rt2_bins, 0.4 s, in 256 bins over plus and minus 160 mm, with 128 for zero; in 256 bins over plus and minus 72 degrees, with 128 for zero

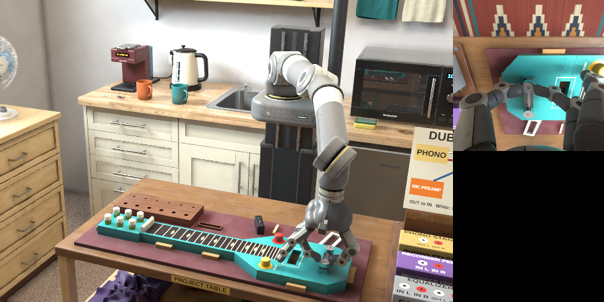R 762 296 72, 0 0 -100, -5 -100 0, 18, tips 0 -22 157, 30 106 170, 0 19 160, -30 106 171. Base. Camera 1970 449 809, -88 -31 -35, -34 94 2

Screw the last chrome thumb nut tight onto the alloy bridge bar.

0 128 128 128 128 128 49 250 128 128 128 128 128 128 128 128 128 128 128 128 128 128 128
